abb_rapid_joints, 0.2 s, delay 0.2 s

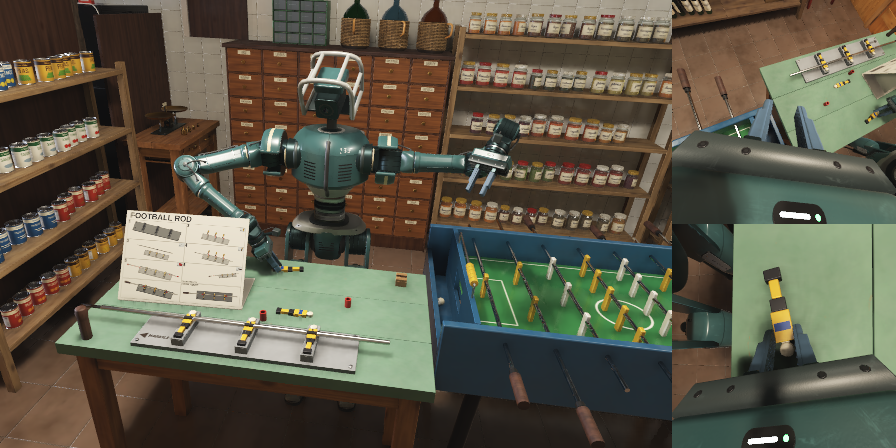R joints 73 68 -122 129 -104 32 -44, 239 -163 18, -8 53 -84, 99 17 1, 25. L joints 106 87 -68 89 112 -91 154, 430 468 456, 55 -40 -73, -58 -81 0, 32. Torso joints 491. Base. Camera 1702 161 927, -90 -7 -44, -10 99 4
T_ROB_R: MoveAbsJ [72.6,68.5,-121.9,129.0,-104.5,32.1,-44.5], vmax, fine, tool0;
T_ROB_R: g_MoveTo 25.4;
T_ROB_L: MoveAbsJ [106.4,87.4,-68.1,89.0,112.4,-90.6,154.4], vmax, fine, tool0;
T_ROB_L: g_MoveTo 31.7;
Set_torso [490.6];
Set_base [0.0,0.0,0.0];

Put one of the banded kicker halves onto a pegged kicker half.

T_ROB_R: MoveAbsJ [73.3,69.3,-121.5,130.1,-104.0,33.2,-44.4], vmax, fine, tool0;
T_ROB_R: g_MoveTo 0.2;
